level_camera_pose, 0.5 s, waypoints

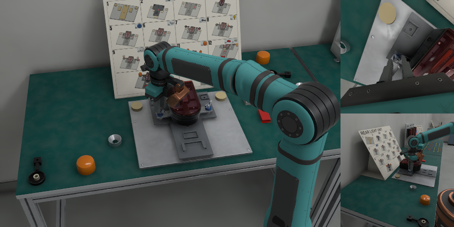R -28 958 1059, 0 100 0, 59 0 81, 24. Base. Camera 1035, 1 68 73, 100 -1 0
R493740515500600500559500581024 B500500500

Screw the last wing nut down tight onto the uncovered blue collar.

R493737515500600500473500596024
